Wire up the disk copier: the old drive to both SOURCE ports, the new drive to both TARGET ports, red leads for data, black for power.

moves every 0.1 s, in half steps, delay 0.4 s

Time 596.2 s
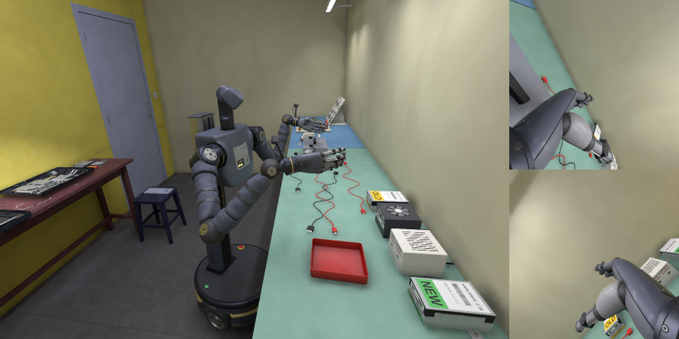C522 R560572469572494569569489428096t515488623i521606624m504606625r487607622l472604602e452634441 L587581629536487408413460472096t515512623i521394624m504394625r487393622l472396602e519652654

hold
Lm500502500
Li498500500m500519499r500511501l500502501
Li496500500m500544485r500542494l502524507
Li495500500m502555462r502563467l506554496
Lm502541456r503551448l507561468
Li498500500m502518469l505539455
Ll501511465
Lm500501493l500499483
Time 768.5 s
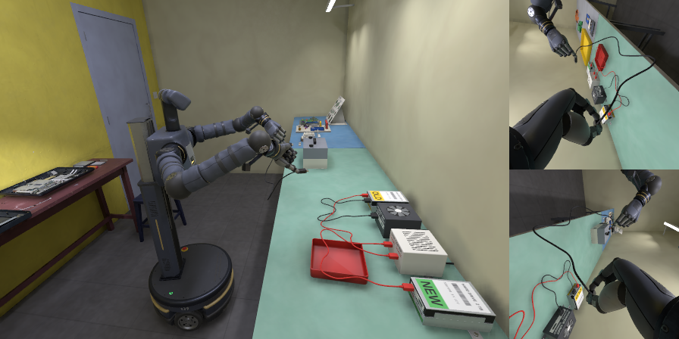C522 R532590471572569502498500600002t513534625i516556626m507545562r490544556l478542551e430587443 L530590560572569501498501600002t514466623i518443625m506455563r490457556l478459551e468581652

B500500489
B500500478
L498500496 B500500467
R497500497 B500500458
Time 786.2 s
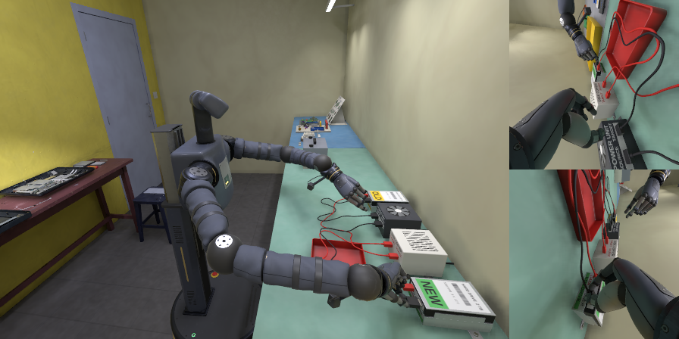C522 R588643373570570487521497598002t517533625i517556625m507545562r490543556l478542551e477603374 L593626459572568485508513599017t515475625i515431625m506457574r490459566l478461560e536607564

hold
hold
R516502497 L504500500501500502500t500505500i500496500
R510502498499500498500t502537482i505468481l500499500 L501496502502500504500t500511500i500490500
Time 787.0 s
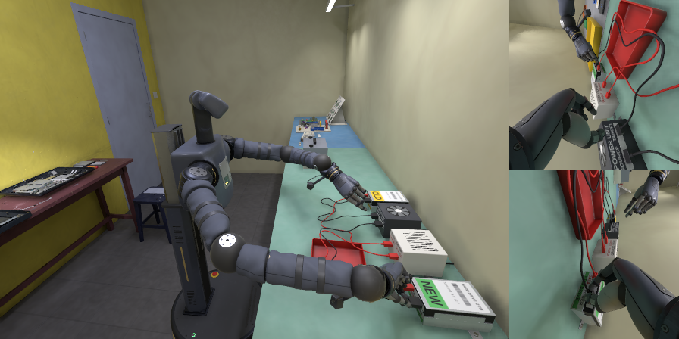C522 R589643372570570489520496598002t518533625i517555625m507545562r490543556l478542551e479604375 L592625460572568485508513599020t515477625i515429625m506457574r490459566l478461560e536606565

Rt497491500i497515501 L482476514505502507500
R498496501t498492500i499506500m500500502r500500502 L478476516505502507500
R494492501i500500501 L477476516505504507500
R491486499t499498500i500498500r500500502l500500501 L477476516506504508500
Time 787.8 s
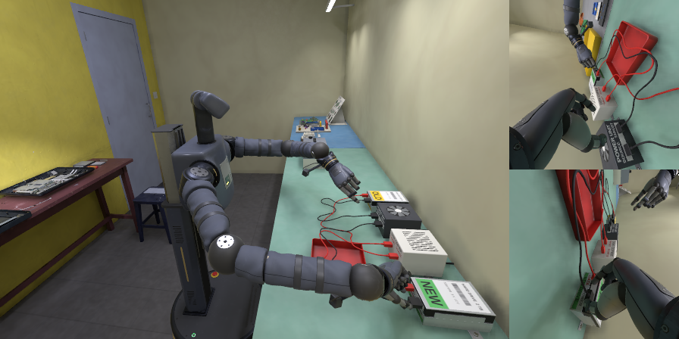C522 R588642373571570489520496598019t514522624i515570626m507543572r490541564l479539559e476603373 L585616465564576487512507599032t515486625i515421625m506457574r490459566l478461560e537598569

R456434488499498513500t501495500e475460487 L476478515505502507500
R449426487499498513500i500502500e475462487 L478480514505502507500
R446424486499498513500 L481484512505502507500
R446424486501498513500 L485486511502502506500
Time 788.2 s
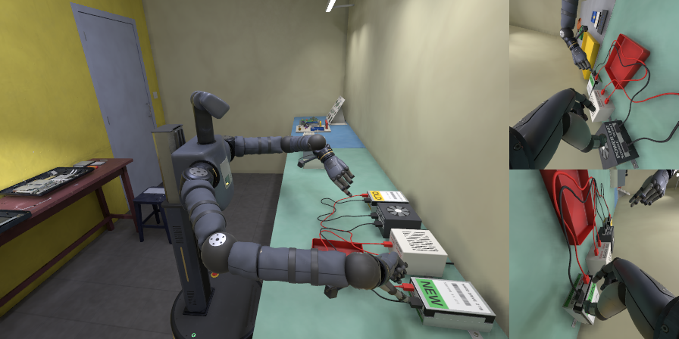C522 R584634372569572489519497598027t514518624i515576625m506543574r490541566l479539560e474600372 L580612468560579488513504599032t515486625i515421625m506457574r490459566l478461560e537595571

R449430487501498513500 L487488510502502504500
R453438487500496511500 L491490508503502503500
R465452489499498509500 L492492506
R477468492501500506500 L493494503501500502500
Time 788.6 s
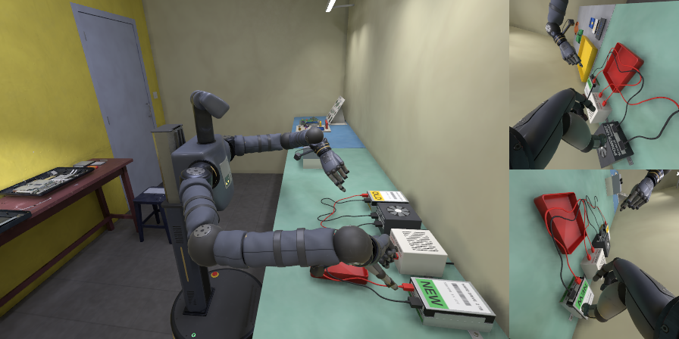C522 R573618369562578490518499598031t515515624i515579625m506543574r490541566l479539560e468592369 L575608471556582490515502599032t515486625i515421625m506457574r490459566l478461560e537590573

R490484498500500504500
hold
R501500502
hold
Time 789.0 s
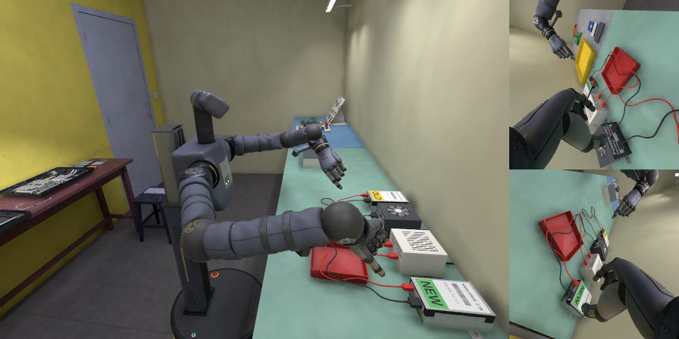C522 R563606367556582491516500599031t515515624i515579625m506543574r490541566l479539560e465588368 L573606472555583491516501599032t515486625i515421625m506457574r490459566l478461560e537589574

hold
hold
hold
hold
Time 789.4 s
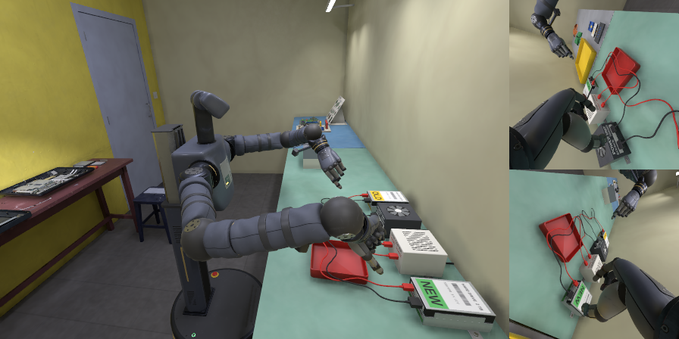C522 R563605367555583491516500599031t515515624i515579625m506543574r490541566l479539560e465587368 L573606473555583491516501599032t515486625i515421625m506457574r490459566l478461560e537589574

hold
hold
hold
hold
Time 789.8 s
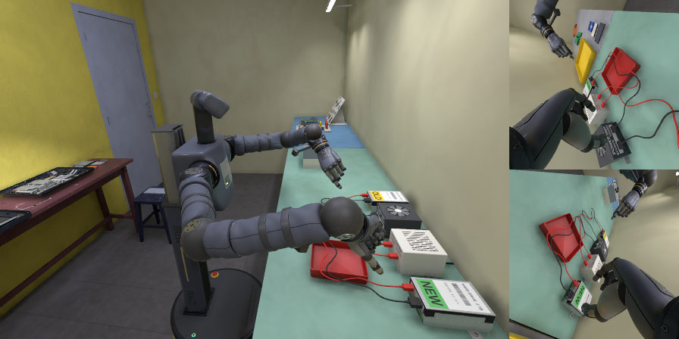C522 R563605367555583491516500599031t515515624i515579625m506543574r490541566l479539560e465587368 L573606472555583491516501599032t515486625i515421625m506457574r490459566l478461560e537589574

hold
hold
hold
hold
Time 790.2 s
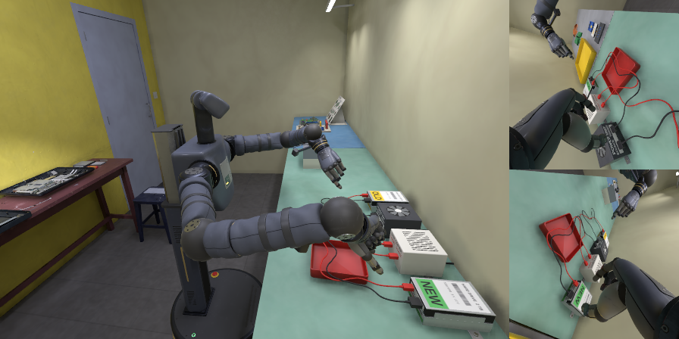C522 R563605367555583491516500599031t515515624i515579625m506543574r490541566l479539560e465587368 L573606472555583491516501599032t515486625i515421625m506457574r490459566l478461560e537589574

done
